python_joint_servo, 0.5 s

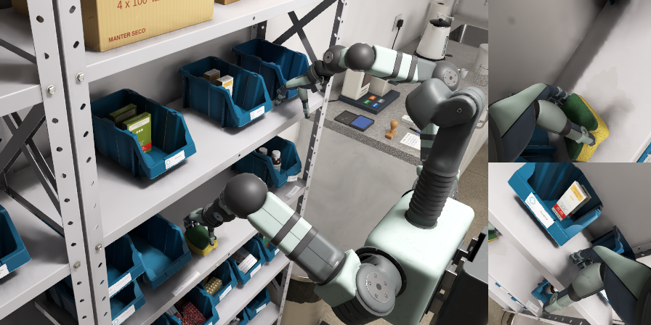R joints 162 25 51 91 67 -31 -28, 502 -174 383, 0 0 -100, 100 0 0, 81, tips 13 -10 103, 18 89 104, 3 90 105, -11 90 102. L joints 120 12 36 97 28 13 -18, 585 88 37, 3 -1 -100, -98 17 -3, 69, tips 14 4 105, 17 -76 106, 3 -78 105, -11 -76 102. Torso joints 758. Camera -72 891 1012, 46 -68 -57, -79 -61 9
right.servo_j([2.823, 0.432, 0.890, 1.593, 1.161, -0.534, -0.488])
right.gripper.move(0.081)
right.move_thumb(0.013, -0.010, 0.103)
right.move_index(0.018, 0.089, 0.104)
right.move_middle(0.003, 0.090, 0.105)
right.move_ring(-0.011, 0.090, 0.102)
left.servo_j([2.103, 0.217, 0.631, 1.694, 0.495, 0.223, -0.307])
left.gripper.move(0.069)
left.move_thumb(0.014, 0.004, 0.105)
left.move_index(0.017, -0.076, 0.106)
left.move_middle(0.003, -0.078, 0.105)
left.move_ring(-0.011, -0.076, 0.102)
torso.move(0.758)

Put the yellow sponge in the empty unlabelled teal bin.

left.servo_j([2.137, 0.225, 0.638, 1.723, 0.509, 0.214, -0.295])
left.gripper.move(0.045)
left.move_thumb(0.013, -0.007, 0.107)
left.move_index(0.017, -0.068, 0.105)
left.move_middle(0.003, -0.073, 0.105)
left.move_ring(-0.011, -0.070, 0.102)
